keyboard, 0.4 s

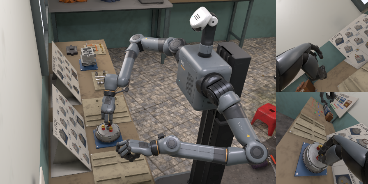R -112 1062 1302, 0 100 -5, -16 -5 -99, 4, tips 17 38 123, 24 55 125, 6 61 125, -13 41 62. L -34 956 936, -66 75 -4, 75 66 5, 13, tips 17 -26 108, 26 -67 110, 6 -44 75, -13 -40 67. Base. Camera 1154, 2 55 83, 100 -4 0

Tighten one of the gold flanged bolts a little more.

R> s3 e34 l1 x4 thumb 1 4 -2 index 0 -2 -1 middle 0 -3 -2
